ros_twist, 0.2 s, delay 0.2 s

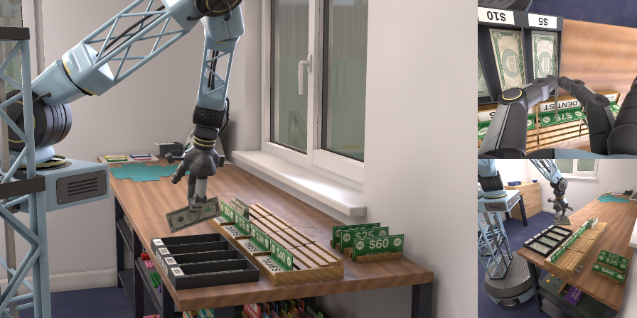R 544 -51 133, 7 28 -96, 57 77 27, 0, tips 0 -12 175, 30 125 157, 0 10 177, -30 125 157. Base. Camera -820 -1223 539, 79 59 -15, 60 -80 0

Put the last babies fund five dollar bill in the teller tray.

twist: {linear: {x: 0.012, y: 0.016, z: -0.094}, angular: {x: 0.17, y: -0.15, z: 0.02}}
gripper: {position: 0.000}
thumb: {thumb_x: 0.000, thumb_y: 0.000, thumb_z: 0.000}
index: {index_x: 0.000, index_y: 0.000, index_z: 0.000}
middle: {middle_x: 0.000, middle_y: 0.000, middle_z: 0.000}
ring: {ring_x: 0.000, ring_y: 0.000, ring_z: 0.000}
cmd_vel: {linear: {x: 0.000, y: 0.000}, angular: {z: 0.00}}
